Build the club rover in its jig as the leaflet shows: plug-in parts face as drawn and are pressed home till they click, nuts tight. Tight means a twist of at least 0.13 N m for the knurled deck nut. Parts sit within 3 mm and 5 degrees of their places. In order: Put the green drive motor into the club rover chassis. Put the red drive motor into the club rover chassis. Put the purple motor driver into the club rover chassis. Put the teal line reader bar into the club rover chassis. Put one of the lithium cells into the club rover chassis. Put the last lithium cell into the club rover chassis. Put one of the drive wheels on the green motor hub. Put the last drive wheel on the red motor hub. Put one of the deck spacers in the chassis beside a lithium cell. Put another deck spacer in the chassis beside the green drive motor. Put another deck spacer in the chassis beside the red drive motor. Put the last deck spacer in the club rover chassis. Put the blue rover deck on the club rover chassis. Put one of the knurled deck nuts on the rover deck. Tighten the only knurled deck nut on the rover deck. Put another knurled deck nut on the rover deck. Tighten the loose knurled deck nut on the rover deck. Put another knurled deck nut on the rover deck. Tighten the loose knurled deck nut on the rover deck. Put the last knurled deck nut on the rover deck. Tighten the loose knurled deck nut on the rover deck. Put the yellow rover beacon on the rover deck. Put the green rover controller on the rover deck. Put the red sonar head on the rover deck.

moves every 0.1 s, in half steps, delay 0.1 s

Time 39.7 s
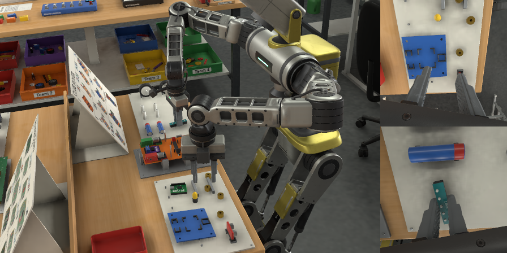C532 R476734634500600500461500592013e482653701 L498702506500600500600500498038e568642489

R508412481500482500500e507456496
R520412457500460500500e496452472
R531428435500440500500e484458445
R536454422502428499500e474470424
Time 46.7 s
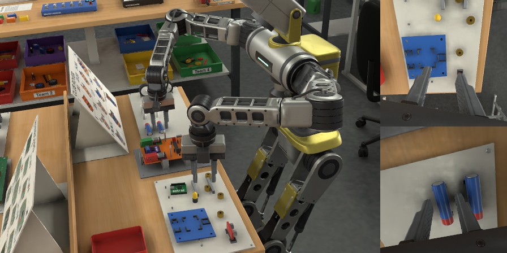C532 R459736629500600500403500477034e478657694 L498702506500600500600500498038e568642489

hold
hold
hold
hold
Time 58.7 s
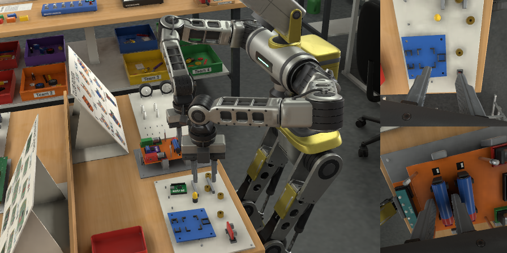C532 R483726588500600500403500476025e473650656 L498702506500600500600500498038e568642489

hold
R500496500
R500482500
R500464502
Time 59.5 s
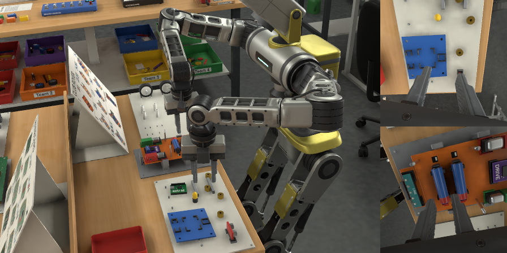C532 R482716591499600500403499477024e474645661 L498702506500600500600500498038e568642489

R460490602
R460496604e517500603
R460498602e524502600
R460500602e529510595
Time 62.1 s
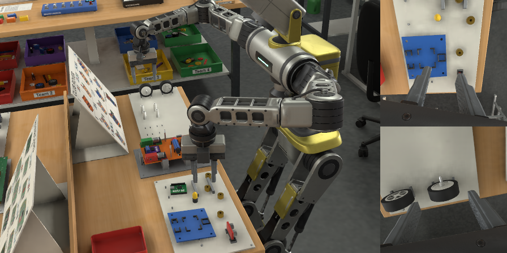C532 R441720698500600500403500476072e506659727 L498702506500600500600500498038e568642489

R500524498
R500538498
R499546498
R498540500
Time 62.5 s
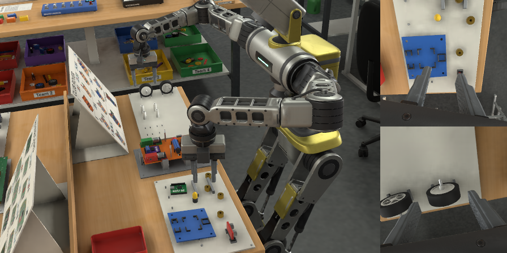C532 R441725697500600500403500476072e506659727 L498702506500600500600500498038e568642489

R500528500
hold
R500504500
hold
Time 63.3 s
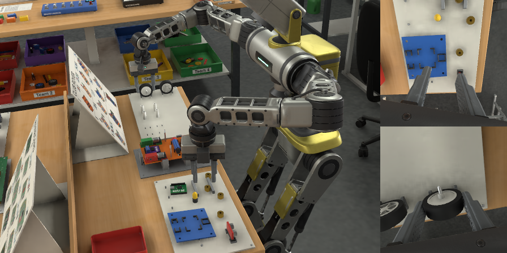C532 R441731697500600500403500476054e505660727 L498702506500600500600500498038e568642489

R500500500500500500490
R500500500500500500490
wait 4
R500484500
R499468494
R501452467
R504448439
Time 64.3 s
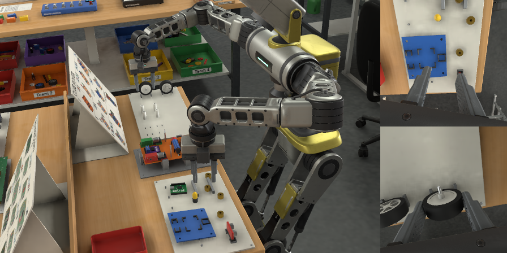C532 R441728697500600500403499476054e505660727 L498702506500600500600500498038e568642489

R505456415e470476477
R508474401
R508486395
R508494395
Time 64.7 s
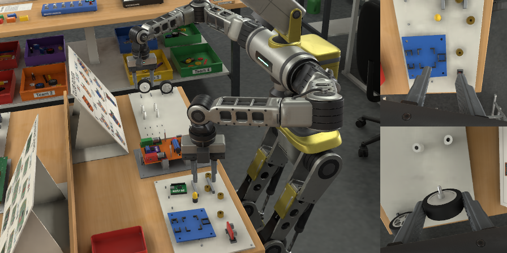C532 R442719680500600500403500476054e500656723 L498702506500600500600500498038e568642489

R506500395
R508504395
R508506395e453482438
R507508397
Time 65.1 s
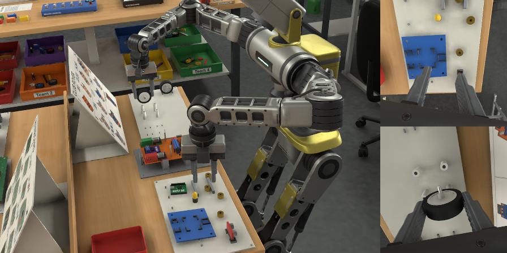C532 R443719658500600500403500476054e490653712 L498702506500600500600500498038e568642489

R505506399
R507508399
R506510401
R506510403
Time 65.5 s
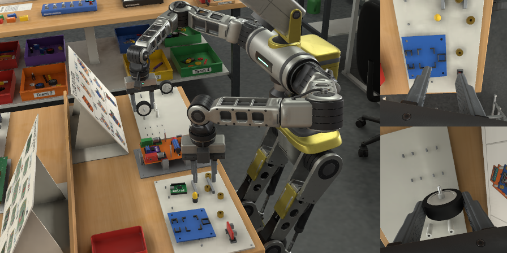C532 R444720636500600500403500476054e480651697 L498702506500600500600500498038e568642489

R505512407
R507512409
R506514413
R506516419e488502425
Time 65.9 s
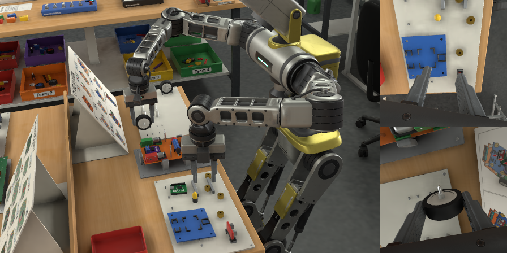C532 R446723616500600500403500476054e474652680 L498702506500600500600500498038e568642489

R504518439e493504441
R503516462
R502512482
hold
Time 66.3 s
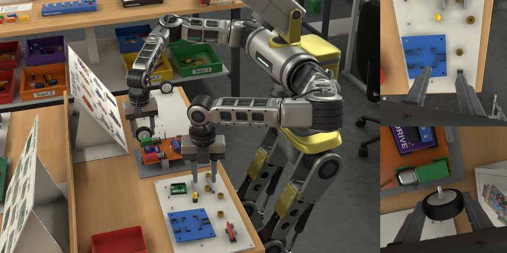C532 R447727603500600500403500476054e472654668 L498702506500600500600500498038e568642489

hold
hold
R500498498
R501498494
R502498490
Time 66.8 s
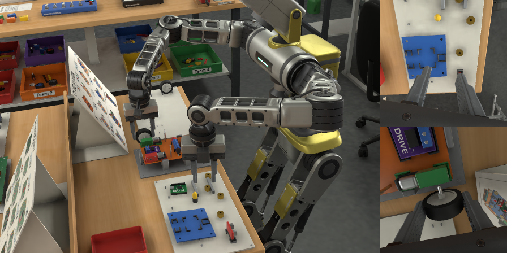C532 R447727602500600500403500476054e472654667 L498702506500600500600500498038e568642489

R502500490
R503500488
R503500486
R503500486
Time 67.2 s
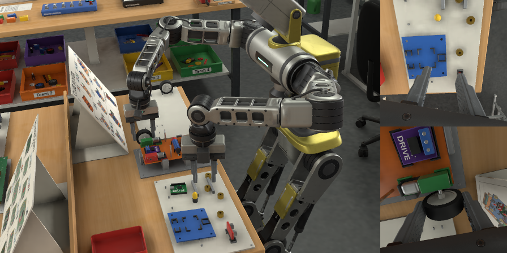C532 R447727599500600500403500476054e472654665 L498702506500600500600500498038e568642489

R503500488
hold
hold
hold
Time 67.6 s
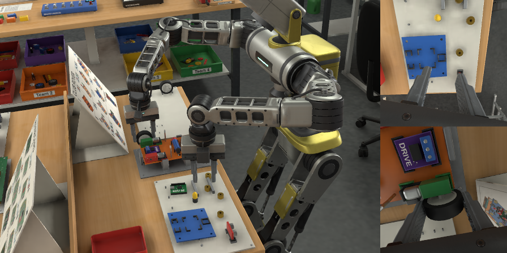C532 R447727598500600500403500476054e472654663 L498702506500600500600500498038e568642489

R504502484
R506504475
R508504473
R507504477
R505502487
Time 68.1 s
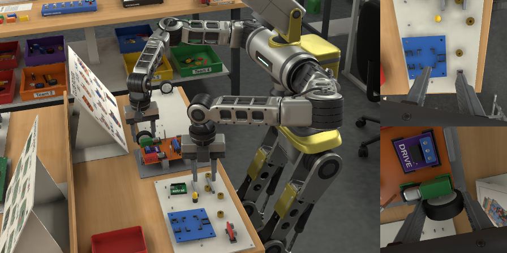C532 R447727598500600502403500476054e472655662 L498702506500600500600500498038e568642489

R503502495 L501502496
R500500498
hold
hold
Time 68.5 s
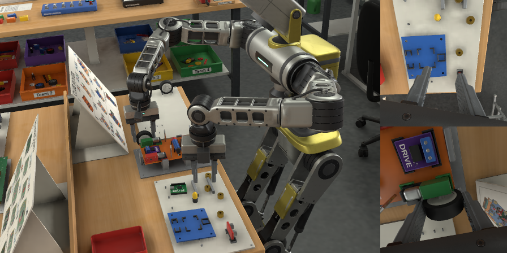C532 R447727598500600501403500476054e472655663 L498702506500600500600500498038e568642489

R501500494498502500512
hold
R500498500
R500484502
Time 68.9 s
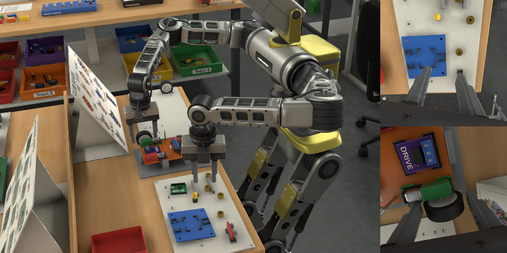C532 R448727597500600500403500476066e472655662 L498702506500600500600500498038e568642489

R500466502
R502448509
R504442526
R507452559
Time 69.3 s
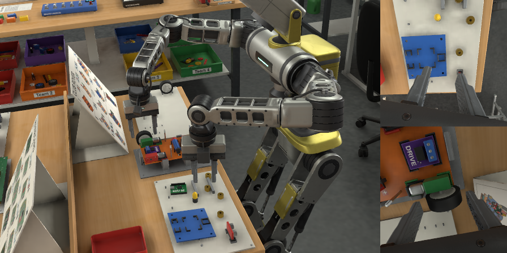C532 R448720598500600500403500477066e472651664 L498702506500600500600500498038e568642489

R512470589
R515486606
R514494608
R514498608e533496598
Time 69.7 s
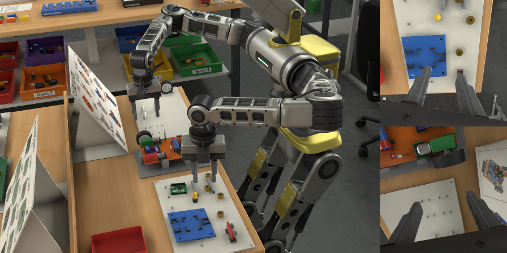C532 R450713611499600500403499477066e475648682 L498702506500600500600500498038e568642489

R514500608
R516504608
R516506610502500499506
R514506608
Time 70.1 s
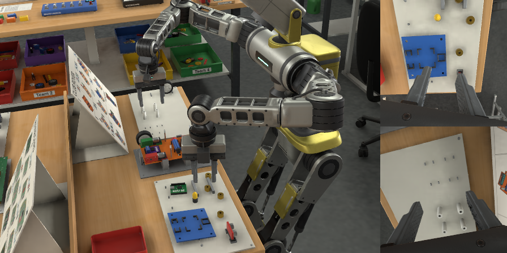C532 R453713634499600499403499477066e484648703 L498702506500600500600500498038e568642489

R513504606
R513506604
R515508604
R514508602
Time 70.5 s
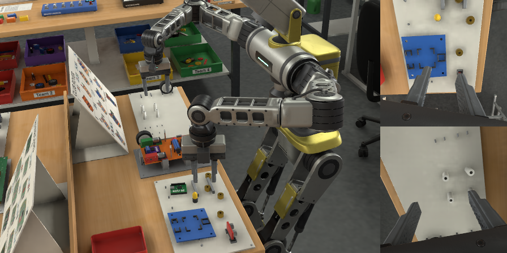C532 R456714657500600500403500477072e497654720 L498702506500600500600500498038e568642489

R512506599500500500500
R513508595
R513510593
R512512591
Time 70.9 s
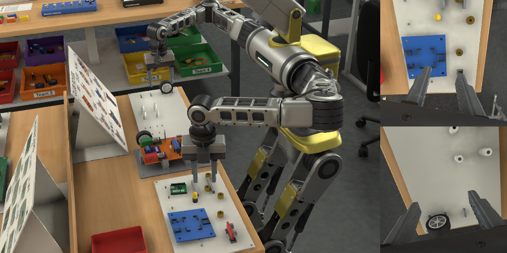C532 R459716681500600499403499477072e513660731 L498702506500600500600500498038e568642489

R511514585
R509516566
R507516543
R502510519e510510500
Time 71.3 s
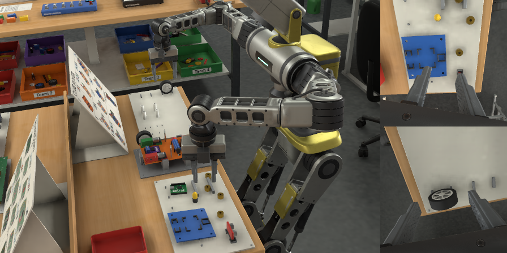C532 R462719699500600499403500477072e524665736 L498702506500600500600500498038e568642489

R499504506e502508500
hold
hold
R500512498
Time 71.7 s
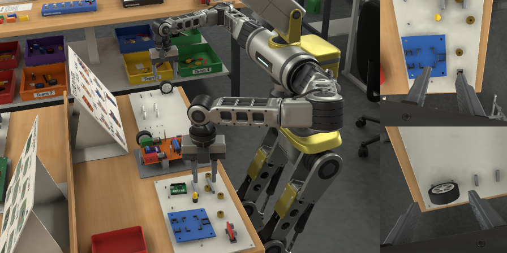C532 R462720701500600500403500477072e526666736 L498702506500600500600500498038e568642489

R500526498
R500540498
R500546500
R500540500
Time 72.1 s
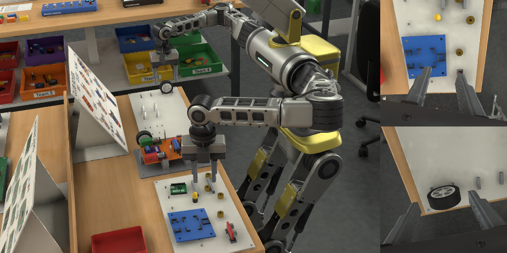C532 R462725701500600500403500477072e525666736 L498702506500600500600500498038e568642489

R500528500
hold
R500504500
hold
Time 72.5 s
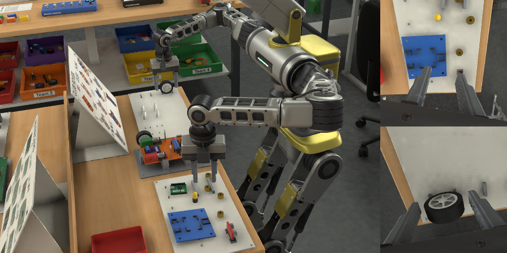C532 R462731701500600500403500477072e525666736 L498702506500600500600500498038e568642489

R500500500500500500460
R500500500500500500460
R500500500500500500460
R500500500500500500490
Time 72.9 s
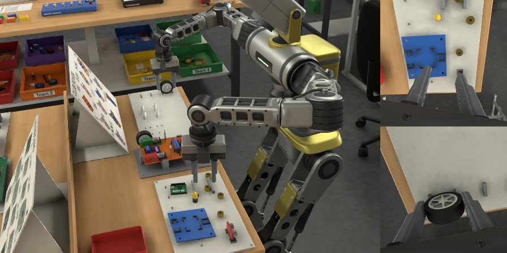C532 R462731701500600500403500477054e525666736 L498702506500600500600500498038e568642489

R500500500500500500490
R500500500500500500490
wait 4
R500482500
R501462496
R500436482
R498418465
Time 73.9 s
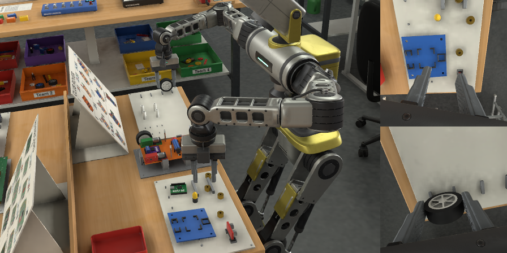C532 R462729701500600500403500477054e525666736 L498702506500600500600500498038e568642489

R497422440
R497438415
R496460401
R496476394e432460464
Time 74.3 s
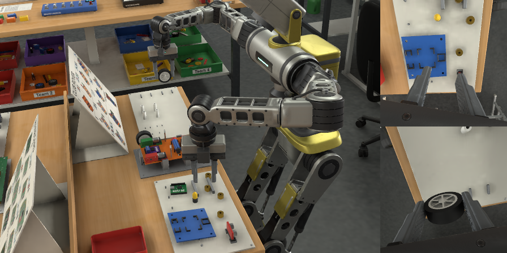C532 R462712689500600500403500477054e518663734 L498702506500600500600500498038e568642489

R497490390e426456454
R497494390
R498498391
R497498390
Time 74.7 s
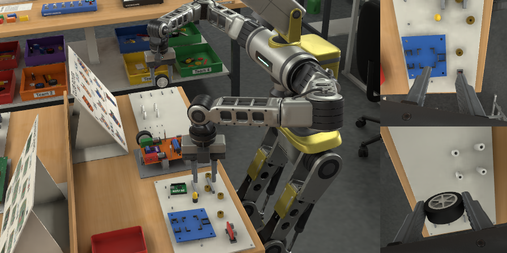C532 R461709669500600501403500477054e503654724 L498702506500600500600500498038e568642489

R497498388
R497500388e437470418
R497498390e444470413
R497498390e449478408
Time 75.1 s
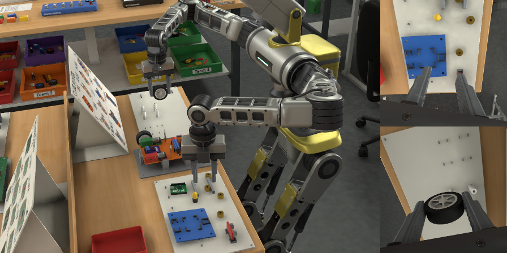C532 R460708642500600500403500477054e488648708 L498702506500600500600500498038e568642489

R497498390e455484401
R497498390
R497498390
R497498390
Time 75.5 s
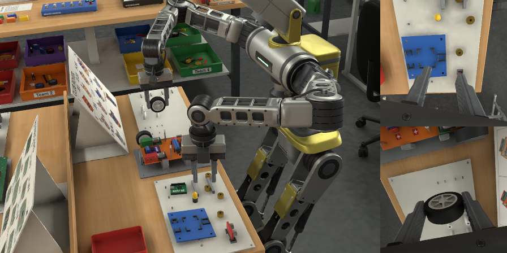C532 R459708622500600500403500477054e478644688 L498702506500600500600500498038e568642489

R497498390
R497500390
R497498390
R496500392
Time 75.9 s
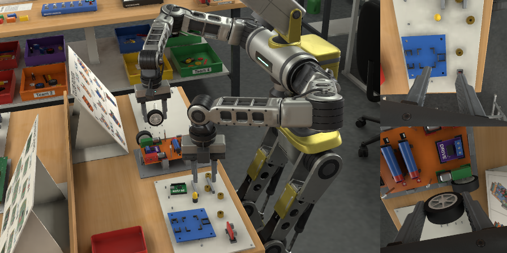C532 R459708598500600500403500477054e474644665 L498702506500600500600500498038e568642489

R496506394
R494516400
R494530408
R496544421
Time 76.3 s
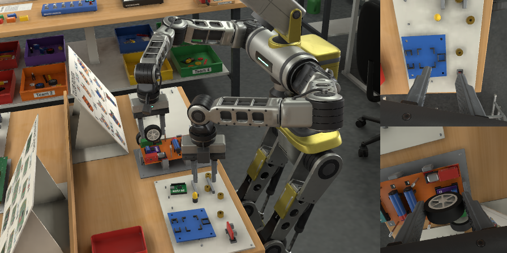C532 R458709573500600500403501477054e477648642 L498702506500600500600500498038e568642489

R495560439
R495568460
R497562479
R497546493
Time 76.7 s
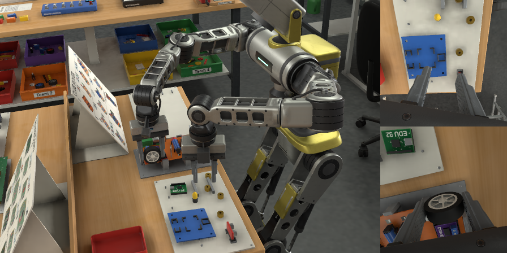C532 R458721559500600500403500477054e483657626 L498702506500600500600500498038e568642489

R496524499
hold
hold
hold
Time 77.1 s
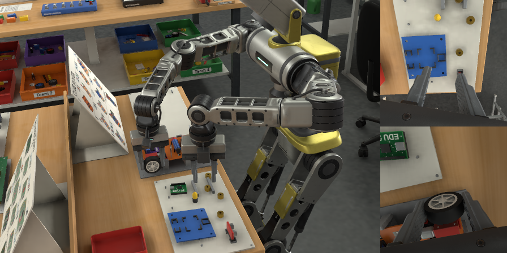C532 R457727558500600500403500477054e484661624 L498702506500600500600500498038e568642489

R501500502
R501500504
R498500508500498500500
R497500512
R497500514
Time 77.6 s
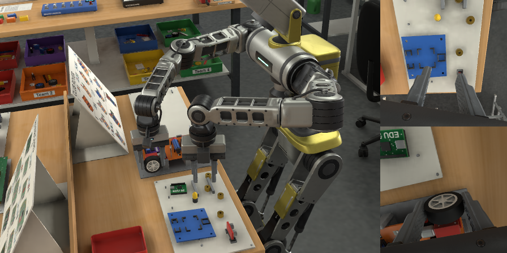C532 R457727559500600500403500476054e483661625 L498702506500600500600500498038e568642489

R497500514
R497500512
R498500510
R498500508
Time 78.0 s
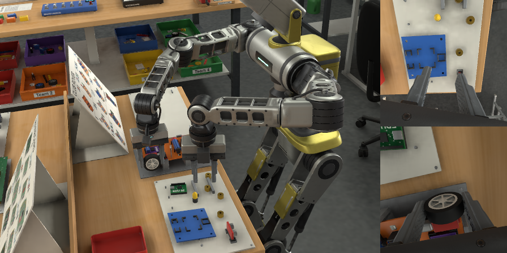C532 R457727561500600500403500476054e481660628 L498702506500600500600500498038e568642489

hold
hold
R496502516e495492511
R494504525e490490516
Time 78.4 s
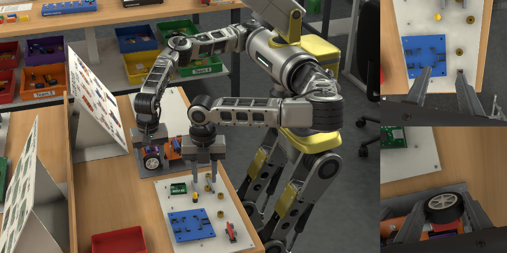C532 R457727561500600499403500476054e481660629 L498702506500600500600500498038e568642489

R494504527
R495506523
R497506514 L499498504
R499504504
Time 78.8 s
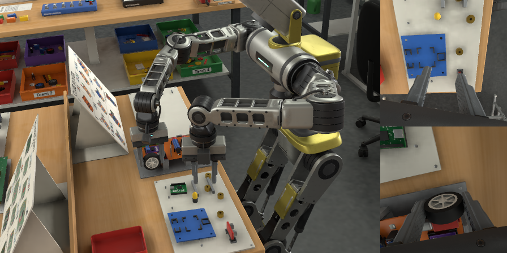C532 R456727562500600497403499475054e480659631 L498703505500600500600500498038e568642489

R500502502
hold
hold
R499502506502500500512
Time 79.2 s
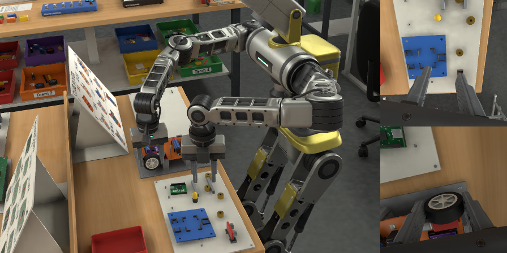C532 R456727562500600499403500476054e481659629 L498702506500600500600500498038e568642489

hold
hold
R502500500
R502498498
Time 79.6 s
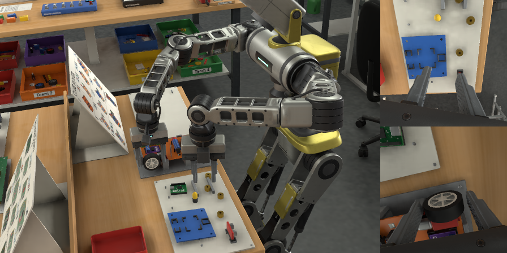C532 R456727562499600500403499476066e481659629 L498702506500600500600500498038e568642489

R500484498
R498466500
R500446502
R498434508500502500500
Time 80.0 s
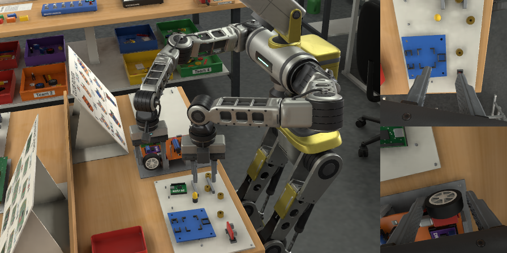C532 R456724562500600500403500476066e481657629 L498702506500600500600500498038e568642489

R493442539500508500500
R488462577500512498500
R483484601500516498500
R484500607500518500500
